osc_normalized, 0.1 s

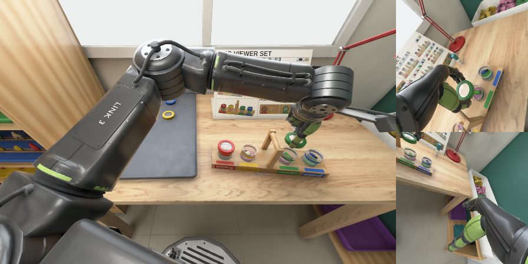R 195 -468 918, 0 0 -100, 99 -14 0, 96, tips 15 -12 123, 21 106 124, 4 106 125, -13 107 122, -28 104 102. L 476 -156 871, 0 1 -100, -93 37 0, 48, tips 15 -15 124, 24 -78 125, 6 -79 125, -10 -43 56, -22 -41 51. Base. Head 20 45. Camera 96 24 1192, 67 24 -70, 34 -94 0

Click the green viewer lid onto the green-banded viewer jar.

[0.002, 0.002, 0.000, 0.000, 0.000, 0.000, -1.00, 0.000, 0.000, 0.000, 0.000, 0.000, 0.000, 0.000, 0.000, 0.000, 0.000, 0.000, 0.000, 0.000, 0.000, 0.000, -0.004, -0.011, -0.055, -0.001, 0.001, -0.008, 0.29, 0.000, 0.000, 0.000, 0.000, 0.000, 0.000, 0.000, 0.000, 0.000, 0.000, 0.000, 0.000, 0.000, 0.000, 0.000, 0.000, 0.000, 0.000, 0.000, 0.000]
